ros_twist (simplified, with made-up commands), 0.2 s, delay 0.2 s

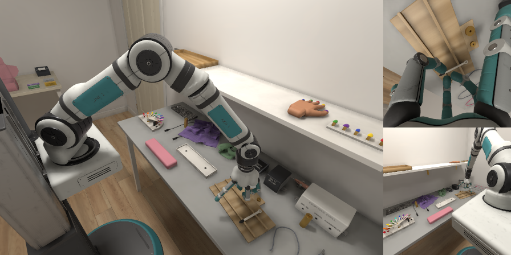R 515 -421 105, 10 -10 -99, -13 -99 8, 14, tips 0 -15 133, 111 -36 131, 9 12 133, -9 12 133, -112 -37 129. Base. Camera 17 -599 745, 58 59 -57, 73 -68 4

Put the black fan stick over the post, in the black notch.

twist: {linear: {x: -0.011, y: -0.113, z: -0.102}, angular: {x: 0.11, y: 0.10, z: -0.21}}
gripper: {position: 0.015}
thumb: {thumb_x: 0.000, thumb_y: 0.000, thumb_z: 0.000}
index: {index_x: 0.000, index_y: 0.000, index_z: 0.000}
middle: {middle_x: 0.000, middle_y: 0.000, middle_z: 0.000}
ring: {ring_x: 0.000, ring_y: 0.000, ring_z: 0.000}
little: {little_x: 0.000, little_y: 0.000, little_z: 0.000}
cmd_vel: {linear: {x: 0.000, y: 0.000}, angular: {z: 0.00}}
